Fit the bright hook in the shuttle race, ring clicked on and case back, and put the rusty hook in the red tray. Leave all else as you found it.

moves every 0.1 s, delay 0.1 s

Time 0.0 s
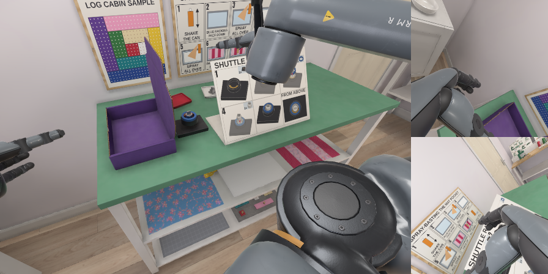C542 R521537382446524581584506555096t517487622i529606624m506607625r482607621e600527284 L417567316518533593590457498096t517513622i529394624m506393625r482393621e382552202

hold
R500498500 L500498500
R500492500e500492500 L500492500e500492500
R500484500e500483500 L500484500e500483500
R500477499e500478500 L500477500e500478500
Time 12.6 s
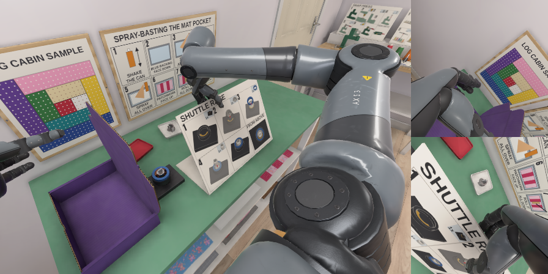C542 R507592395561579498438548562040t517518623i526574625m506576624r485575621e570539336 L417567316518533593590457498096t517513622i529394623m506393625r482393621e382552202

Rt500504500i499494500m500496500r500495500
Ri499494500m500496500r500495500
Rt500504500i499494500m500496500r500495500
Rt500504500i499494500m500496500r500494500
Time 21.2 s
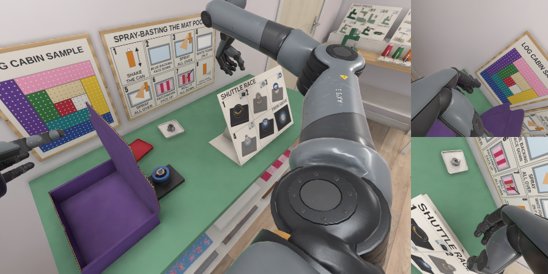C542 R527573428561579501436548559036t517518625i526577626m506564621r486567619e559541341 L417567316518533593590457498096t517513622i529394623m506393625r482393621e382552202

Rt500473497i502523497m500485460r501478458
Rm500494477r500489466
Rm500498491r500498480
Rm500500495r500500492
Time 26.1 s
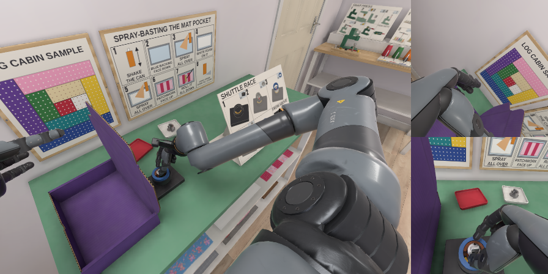C542 R461631357462589473471516594012t517527624i525566625m506544575r487541566e572554336 L417566316518533593590457498096t517513622i529394623m506393625r482393621e382552202

hold
Rt500505500i500496500
hold
Rt500505500i500495500
Rt500505500i500495500
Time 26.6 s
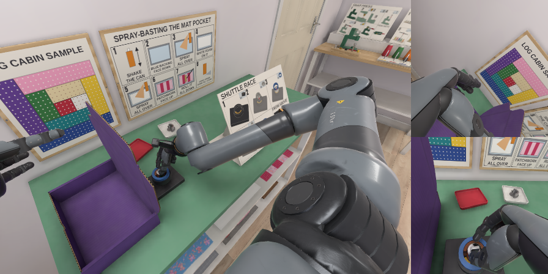C542 R461631357462589473471516594007t517530624i525563625m506544575r487541566e572555336 L417566316518533593590457498096t517513622i529394623m506393625r482393621e382552202

Rt500504500i500495500
Rt500504500i500495500
Rt500505500i500495500
Rt500505500i500495500
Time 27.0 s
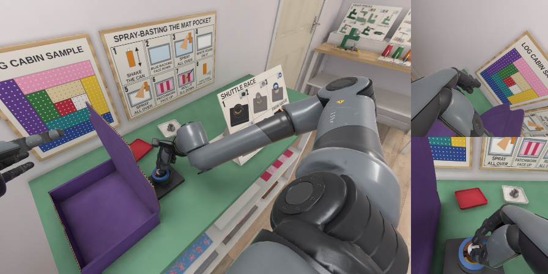C542 R461631357462589473471516594000t517535624i524557625m506544575r487541566e572555336 L417566316518533593590457498096t517513622i529394623m506393625r482393621e382552202

Rt500500499i499494500
Rt501504499i500496499m500500499
Rt501510497i499492496m500500497r500500498
Rt501512496i499491495r500500497
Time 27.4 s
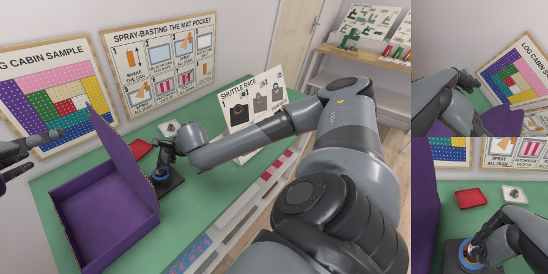C542 R461631357462589474471516594000t516536624i524554626m506544575r487541566e572555336 L417566316518533593590457498096t517513622i529394623m506393625r482393621e382552202

Rt502508498i500496497m500500497
Rm500500497r500500497
Rt502505499m500500497r500500497
Ri500494498m500500497
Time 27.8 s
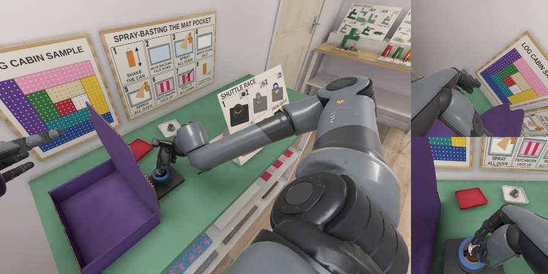C542 R461631357462589473471516594000t516538623i524555625m506544571r487541562e572555336 L417566316518533593590457498096t517513622i529394623m506393625r482393621e382552202

Rm500500497r500500497
hold
R500499500t502506498m500500497r500501498
R500493500i499494497
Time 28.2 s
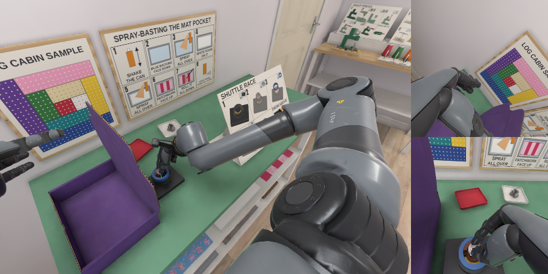C542 R461631357462589473471516594000t516538624i524554625m506544567r487541559e572555336 L417566316518533593590457498096t517513622i529394623m506393625r482393621e382552202

R500486500r500501499
R500481500
R500479501
R498479507
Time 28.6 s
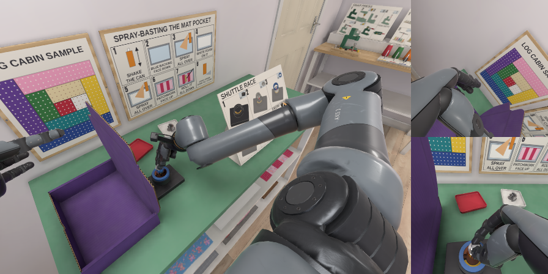C542 R461625357462588474471515594000t516538623i524555624m506544565r487542558e573552336 L417566316518533593590457498096t517513622i529394623m506393625r482393621e382552202

R496482517
R494492532
R492503544499500500500
R492515549
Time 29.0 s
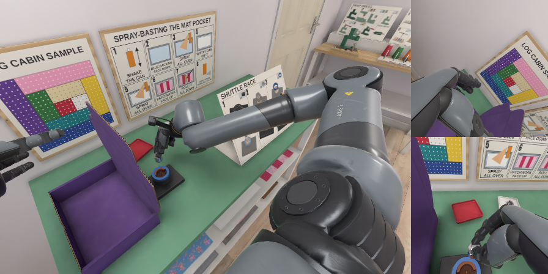C542 R459620367462588473471516594000t516538623i524555624m506544565r487542558e571549336 L417566316518533593590457498096t517513622i529394623m506393625r482393621e382552202

R492525546499500500500i499493497e479518512
R493534539t503508498i499491497m500501499e476521512
R494537531t503509497i499490496r500501499
R497535518t503511497i499489496m500501499
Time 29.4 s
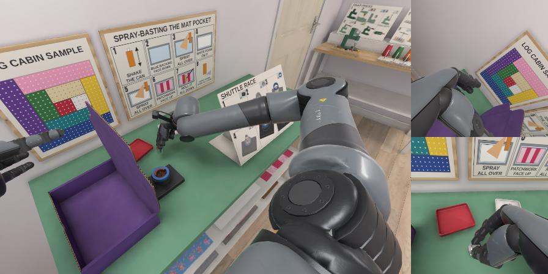C542 R455631385462588471470518594000t516538623i524554624m506545565r487542558e563557341 L417566316518533593590457498096t517513622i529394623m506393625r482393621e382552201

R500529507t503512496i499487495m500500499
R501520501
R501511500500501500500t503510497i499489496
R500504500t503506498i499493497r500500499
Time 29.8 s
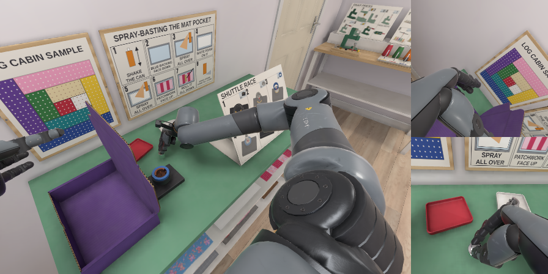C542 R455641388462588471470518594000t516539623i524554625m506545564r486543557e558564342 L417566316518533593590457498096t517513622i529394623m506393625r482393621e382552202

Rt503504499i499494498r500499500
R500500499m500500501
Rr500500501
Rt502504499i500496498r500500501
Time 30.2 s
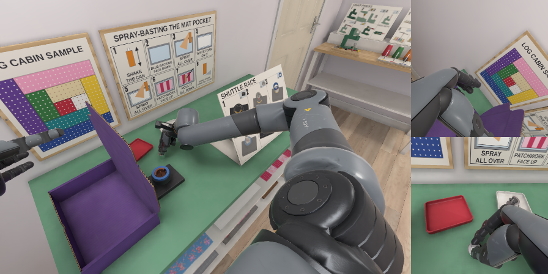C542 R455642388462588472471518594000t516538624i524554625m506545564r487542557e558565342 L417566316518533593590457498096t517513622i529394623m506393625r482393621e382552202

Rt501502499i500499499r500501500
Rt500499500i500501500m500500499r500500499
Ri500501500
Rt500498500i500502500
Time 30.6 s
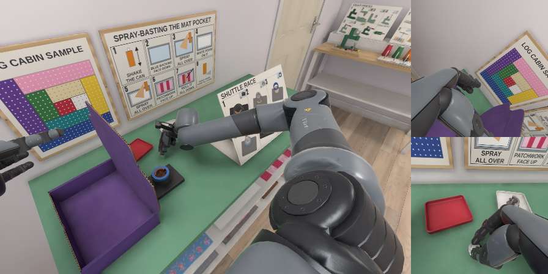C542 R455642388462588472471518594000t516537624i524555625m506545564r486543557e558565342 L417566316518533593590457498096t517513622i529394623m506393625r482393621e382552202

Rt500498500i500503500
Rt500494500i500506500m500500502r500499502
Rt500491500i501512500m500499505r500499505
Ri501512500m500498507r500498506
Rt501496500i501510500m500499507r500499506
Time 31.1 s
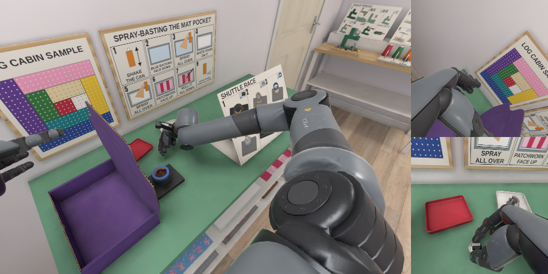C542 R455642388462588472471518594006t516531624i525561624m506544566r487541559e558565342 L417566316518533593590457498096t517513622i529394623m506393625r482393621e382552202

Ri500502500m500500506r500499505
R500500500i500498500
R500500500i500496500r500500502
hold
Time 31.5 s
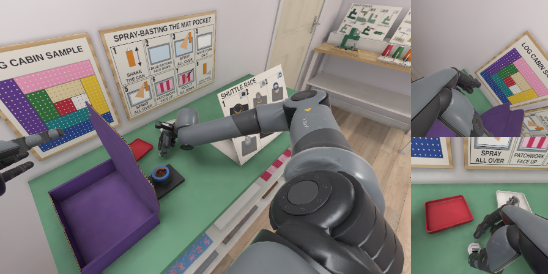C542 R455642388462588472471518594013t517527624i526569624m506543574r487540565e558565342 L417566316518533593590457498096t517513622i529394623m506393625r482393621e382552202

hold
R500495500
R500488500
R500481500
